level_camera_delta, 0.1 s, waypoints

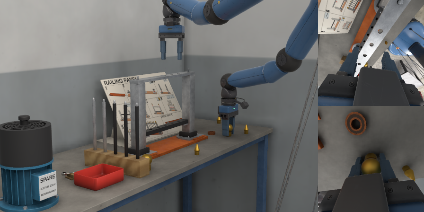R 303 465 2035, 1 100 0, 59 -1 81, 40. L 49 121 1883, -1 100 -6, 95 0 -30, 56. Base. Camera 483, 0 17 99, 100 1 0

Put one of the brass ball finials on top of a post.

R500501500500502501460 L500500500500501500500 B500500500
